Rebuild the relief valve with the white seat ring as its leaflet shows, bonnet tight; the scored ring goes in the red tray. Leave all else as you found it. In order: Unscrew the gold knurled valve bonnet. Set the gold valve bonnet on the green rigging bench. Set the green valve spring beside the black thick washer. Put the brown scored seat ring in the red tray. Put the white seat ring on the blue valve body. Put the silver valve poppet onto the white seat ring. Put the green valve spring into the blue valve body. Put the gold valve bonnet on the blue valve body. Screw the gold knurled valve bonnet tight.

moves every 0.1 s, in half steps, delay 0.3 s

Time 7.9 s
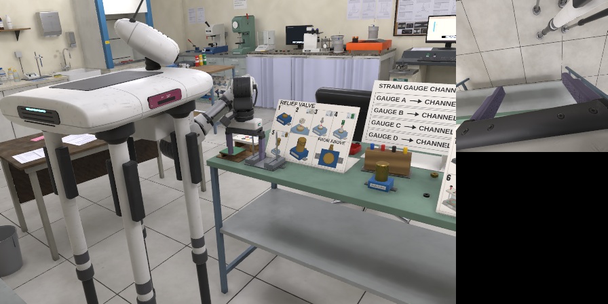C521 R509618534500600500416500555110e511578622

hold
R500494500
R500480500e500482500
R500464500e500464500
R500454500e500454500
R500450500e498454499
R500454500e498458499
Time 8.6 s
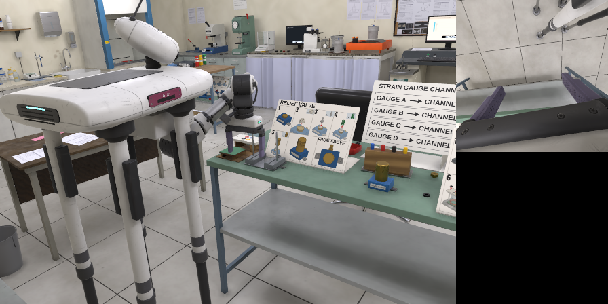C521 R509615534500600500416500555110e511577622

R500464500e500462500
R500478500e504470501
Re502486501
hold
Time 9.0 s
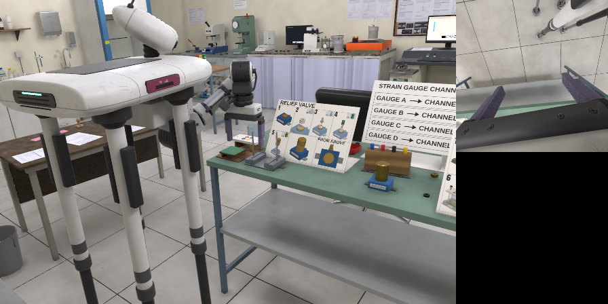C521 R509604534500600500416500555110e510567622

hold
hold
hold
B503499500
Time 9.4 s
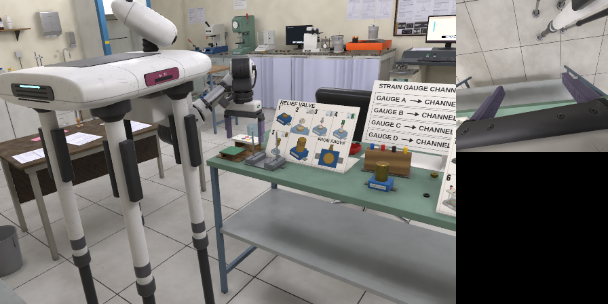C521 R509603534500600500416500555110e511563622

B510495500
B522490500
B533485500
B543481500
B550478500
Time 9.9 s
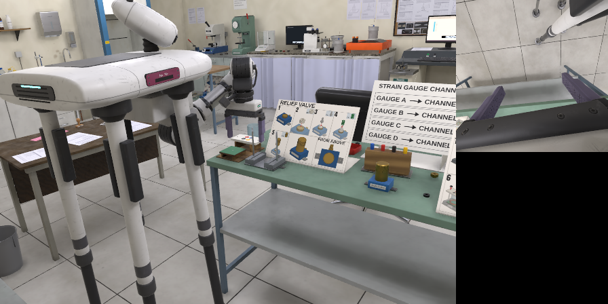C521 R510602535500600500416500555110e512563623

B556475500
B558474499
B558474499
B556475500
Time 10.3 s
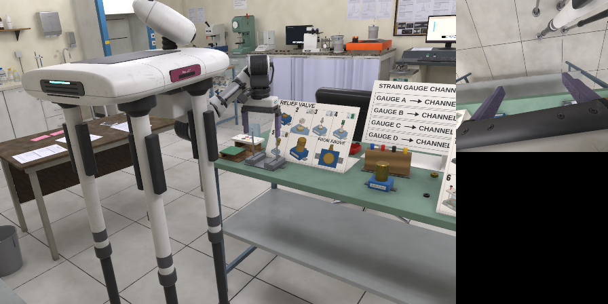C521 R526603545500600500416500555110e528563634

B552477500
B545480500
B535484500
B525489500
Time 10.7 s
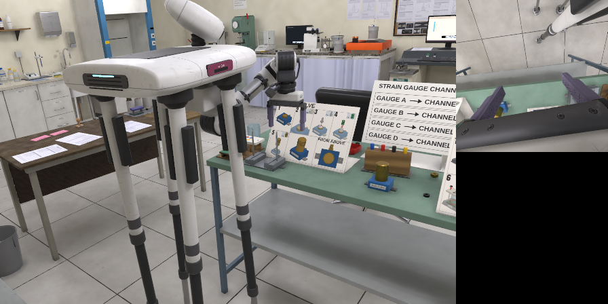C521 R546603558500600500416500555110e551563649

B514494500
hold
hold
hold
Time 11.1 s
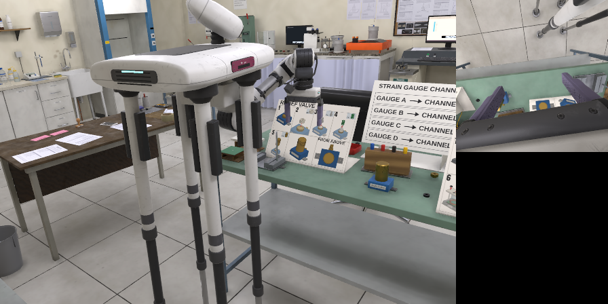C521 R563603569500600500416500555110e566563658

hold
hold
hold
hold
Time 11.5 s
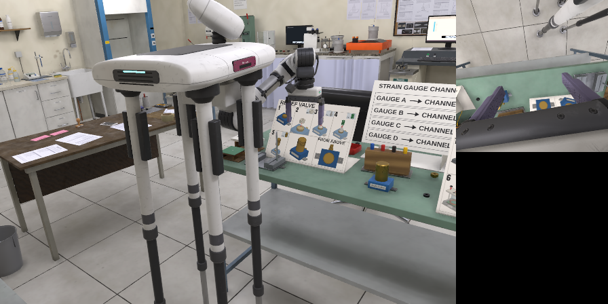C521 R565603570500600500416500555110e567563659

R528500503500514500460
R561500508500528500500
R587502510500534500500
R599502512500534500500
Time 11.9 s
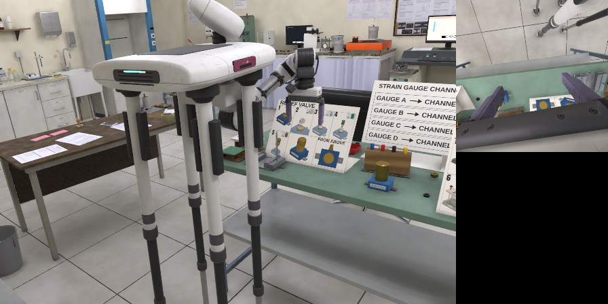C521 R565603570500600500416500555110e567563659

R606502512500534500500e513518492
R607500513501534498500e505498491
R607500513501534498500e511504485
R606500512501534498500e518510479
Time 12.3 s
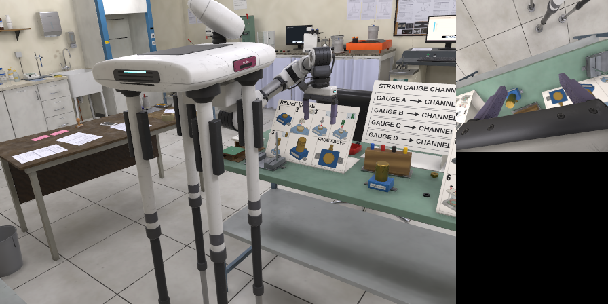C521 R582603572500600500431500573093e572571659

R607502513501534498500e510492476
R607504513501534498500e511492472
R603514513501534498500
R597530512500534500500
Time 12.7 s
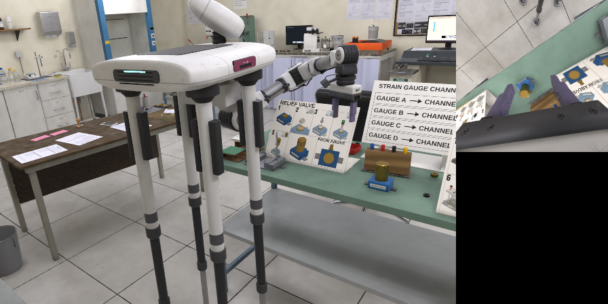C521 R605603575499600500452500588070e575573655

R587550510501534498500
R575568508499534497500e513518485
R559584507499534497500e511520493
R542596506501532498500
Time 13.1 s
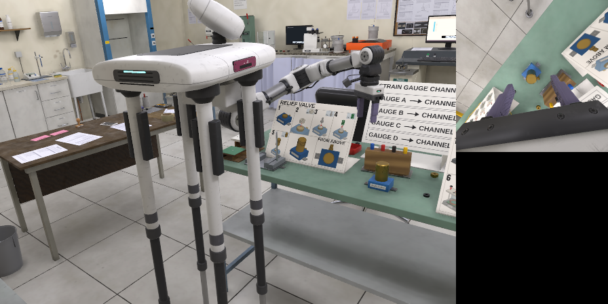C521 R627606578499600500476499597070e579575649

R529604501501534498500
R519602500499534497500
R510586501498534499500
R504566501500532500500
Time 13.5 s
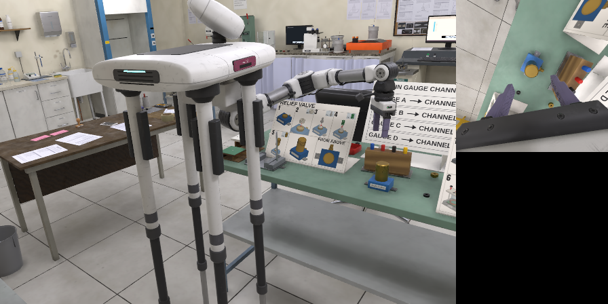C521 R639621579499600500497500600070e582581646

R500536500500520500500
R500512500
hold
hold
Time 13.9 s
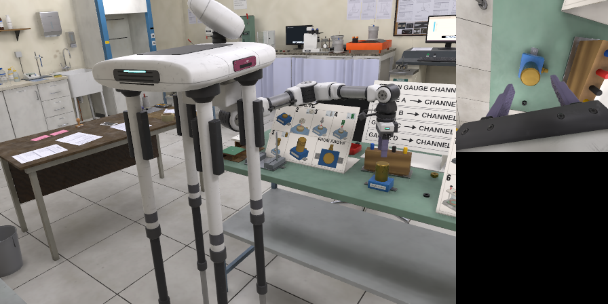C521 R643642579500600500525500597070e584591647

R502520494500514500500
R506544489500530500500
R505560491500538500500
R501560498500538500500
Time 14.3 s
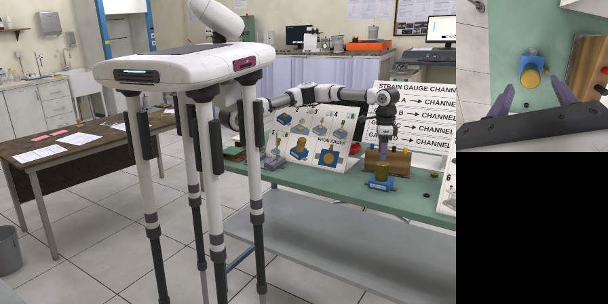C521 R643644579500600500529500596070e584592648

R500548500500538500500
R500532500500534500500
R500516500498522499500
hold
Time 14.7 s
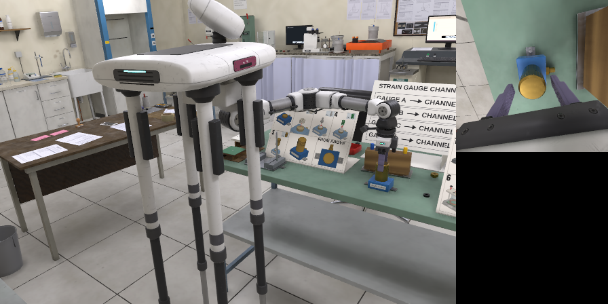C521 R643656578499600500555500584070e585598647

hold
R500500500500498500469
hold
hold
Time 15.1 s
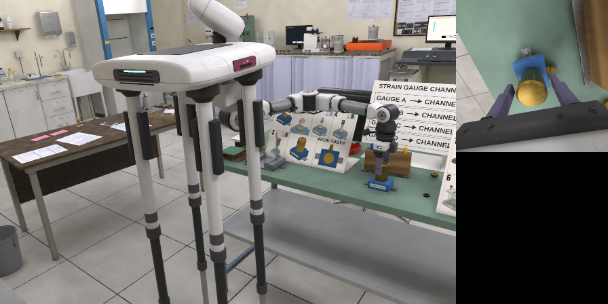C521 R643659578500600500565500576070e585600647

hold
hold
hold
hold
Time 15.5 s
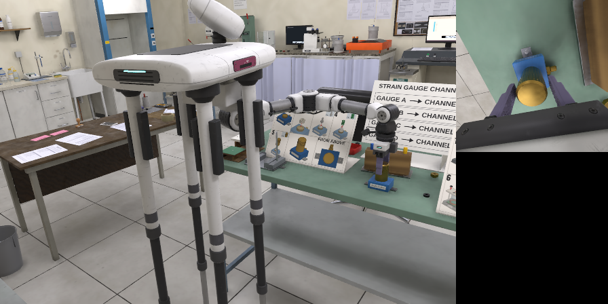C521 R643659578500600500565500576054e585600647

hold
R500500500502456501500
R500498500503410499500
R500498500501388498500
R500498500501388498500
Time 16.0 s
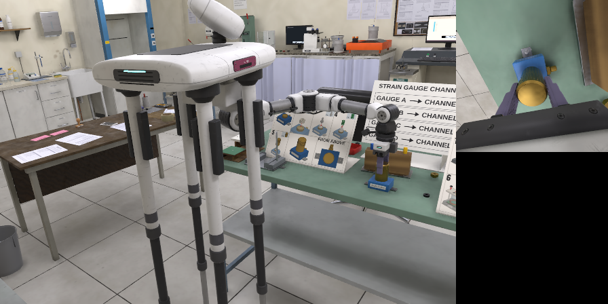C521 R643659578500600500562500578048e585600647

R500498500503390499500
R500498500503390499500
R500498500503388499500
R500498500503388499500
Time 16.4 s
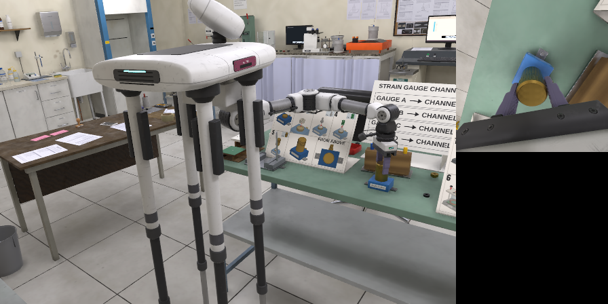C521 R643659578500600499486501599048e585599647

R500498500502390501500
R498498499502390501500e501502498
R501498498502390501500
R501498498502390501500
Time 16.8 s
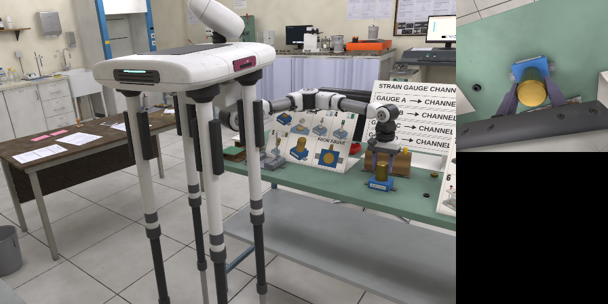C521 R643659578500600499418501557048e585598647

R501498498502390501500
R501498498500390500500
R501498498500388500500
R501498498500388500500
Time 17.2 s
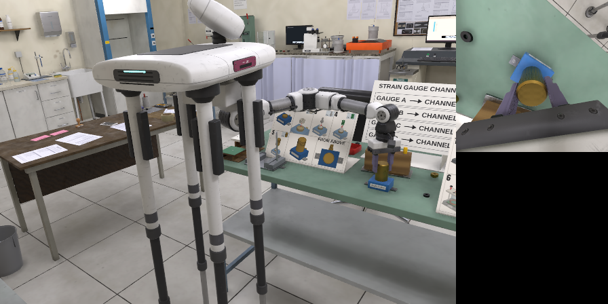C521 R643659578500600500402500478048e585598647

R501498498501390498500
R501498498501390498500
R503498499501390498500
R503498499503390499500
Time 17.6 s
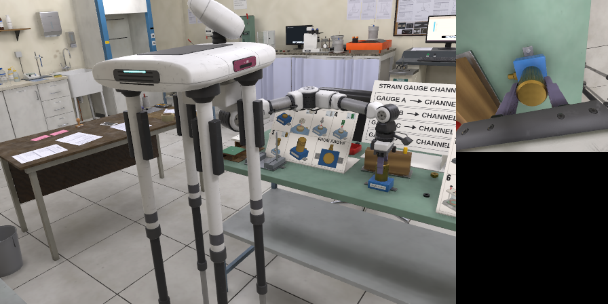C521 R643659578500600500442500419048e585597647

R503498499503390499500
R502498501503390499500
R502498501503388499500
R502498501503388499500
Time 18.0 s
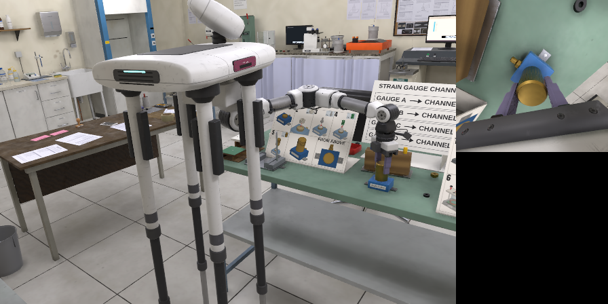C521 R643659578500600499529499404048e584595647

R502498501502390501500
R500498500502390501500
R500498500502390501500
R500498500502396501500
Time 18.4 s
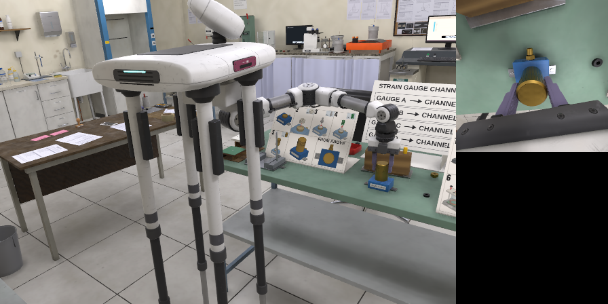C521 R643659578500600499590499457048e584593647

R500498500500434500500e500500500
hold
hold
R500498500500500500500
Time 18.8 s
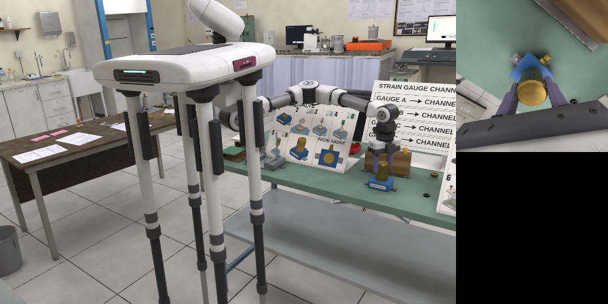C521 R643659578500600500595500532048e584590646

R500498500500500500510
R500498500500500500509
hold
hold
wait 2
